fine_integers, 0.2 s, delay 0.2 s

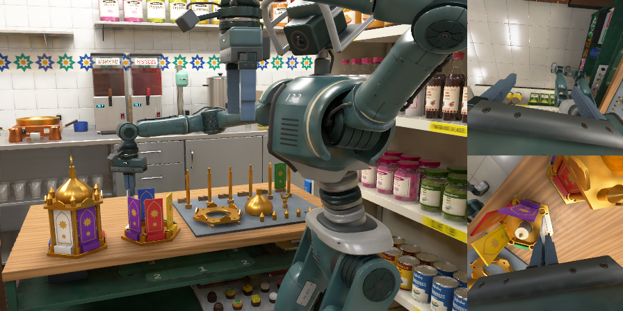R 542 -398 151, 0 -1 -100, 95 -31 0, 3. L 305 359 484, 0 0 -100, 0 -100 0, 110. Base. Camera 429 1016 538, -17 -97 -19, -99 17 -1
54243,-39762,15059,25399,18411,-55,276,30521,35927,48397,31416,13,5,11000,0,0,0

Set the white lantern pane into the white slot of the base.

54230,-39752,13582,25398,18404,-62,0,30522,35928,48398,31415,12,6,11000,-4,3,-1
